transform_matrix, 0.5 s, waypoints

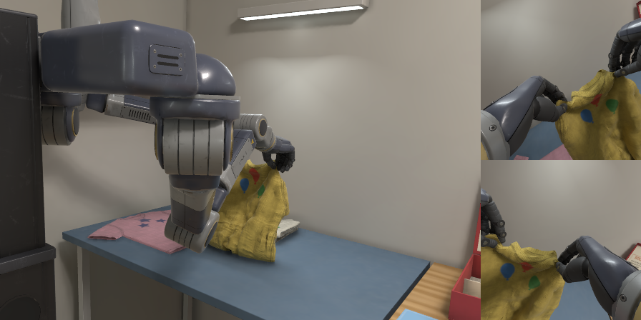R 663 26 281, 43 25 -87, 90 -14 41, 0, tips 16 48 120, 16 62 126, 4 57 125, -13 52 122, -28 53 109. L 671 178 282, 36 -29 -89, -90 14 -41, 0, tips 18 -45 122, 22 -59 127, 4 -55 126, -13 -50 121, -28 -52 110. Base. Camera -344 -623 484, 78 60 -16, 61 -79 4
right matrix: 0.019 0.900 0.435 0.663 0.959 -0.140 0.247 0.026 0.283 0.412 -0.866 0.281; gripper: 0.000; thumb: 0.016 0.048 0.120; index: 0.016 0.062 0.126; middle: 0.004 0.057 0.125; ring: -0.013 0.052 0.122; little: -0.028 0.053 0.109
left matrix: -0.249 -0.899 0.360 0.671 -0.945 0.144 -0.294 0.178 0.212 -0.414 -0.885 0.282; gripper: 0.000; thumb: 0.018 -0.045 0.122; index: 0.022 -0.059 0.127; middle: 0.004 -0.055 0.126; ring: -0.013 -0.050 0.121; little: -0.028 -0.052 0.110
base: 0.000 0.000 0.000

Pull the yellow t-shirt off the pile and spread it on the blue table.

right matrix: -0.037 0.849 0.527 0.693 0.959 -0.119 0.259 0.030 0.282 0.515 -0.809 0.352; thumb: 0.020 0.070 0.108; index: 0.019 0.037 0.116; middle: 0.005 0.047 0.120
left matrix: -0.247 -0.847 0.472 0.698 -0.950 0.116 -0.288 0.183 0.189 -0.519 -0.833 0.353; thumb: 0.017 -0.055 0.118; index: 0.021 -0.047 0.122; middle: 0.004 -0.050 0.123
